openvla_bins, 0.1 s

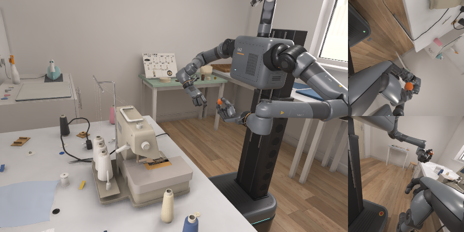R 161 -56 1335, 32 88 34, 29 25 -92, 33, tips 17 13 110, 27 80 112, 6 44 75, -13 40 66. L 216 -61 1018, -41 -81 43, 26 -55 -79, 6, tips 16 -31 123, 25 -62 124, 6 -45 64, -14 -43 56. Base. Camera 1312, 6 -92 -38

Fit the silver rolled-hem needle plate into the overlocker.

130 134 151 126 130 128 88 128 128 128 128 128 128 128 128 128 128 128 128 128 128 128 128 128 128 0 128 128 128 128 128 128 128 128 128 128 128 128 128 128 128
